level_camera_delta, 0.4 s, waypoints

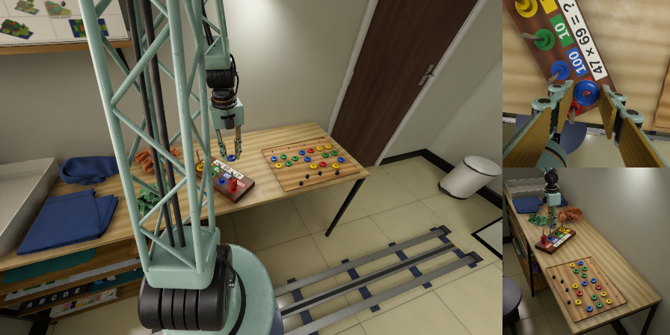R -88 530 631, 3 100 1, 95 -3 30, 39. Base. Head -108 44. Camera 727, 0 69 72, 100 0 0

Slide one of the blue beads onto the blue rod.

R441501486499500503461
